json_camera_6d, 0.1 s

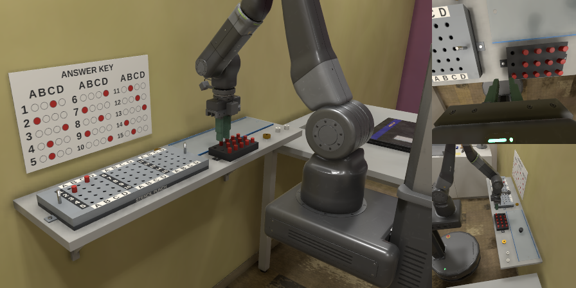R 22 -25 1211, -1 93 35, 66 -26 71, 21. Base. Camera 498, 1 -93 -36
{"arm": {"position": [0.022, -0.025, 1.211], "rotation": [-0.753, -0.242, 0.612, 0.658, -0.260, 0.706], "gripper": 0.021}, "base": [0.000, 0.000, 0.000]}

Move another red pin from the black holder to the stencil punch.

{"arm": {"position": [0.042, -0.016, 1.231], "rotation": [-0.753, -0.241, 0.613, 0.658, -0.268, 0.704], "gripper": 0.021}, "base": [0.000, 0.000, 0.000]}
